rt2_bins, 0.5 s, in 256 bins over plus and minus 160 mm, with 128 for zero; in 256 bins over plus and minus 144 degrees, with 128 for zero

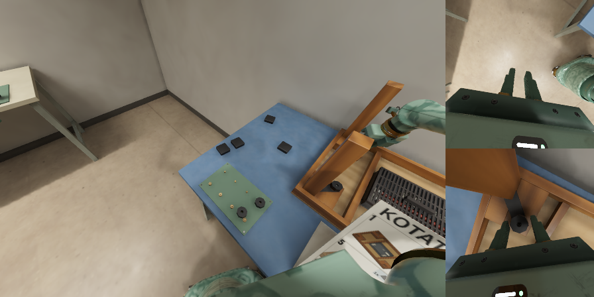R 442 -698 72, 24 -9 -97, -41 -91 -1, 45. L 555 382 358, 21 5 -98, -67 -72 -18, 21. Base. Head -15 50. Camera 195 -20 545, 62 -17 -77, -26 -97 0

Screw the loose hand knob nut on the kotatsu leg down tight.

0 129 127 128 127 128 183 151 128 128 128 128 128 128 207 128 128 128 128 128
